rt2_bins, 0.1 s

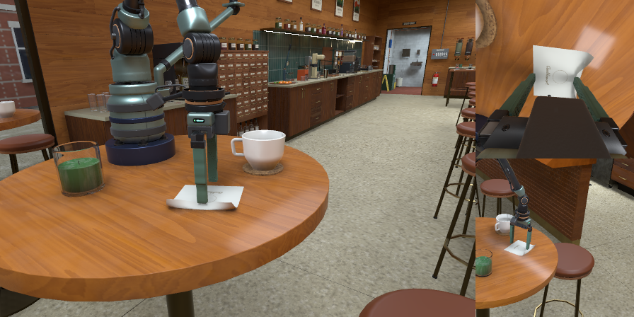R 324 -99 23, -3 1 -100, 49 -87 -2, 80. Camera 673 -477 235, -57 76 -31, 81 59 -3

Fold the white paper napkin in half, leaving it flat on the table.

0 132 120 128 128 128 128 0
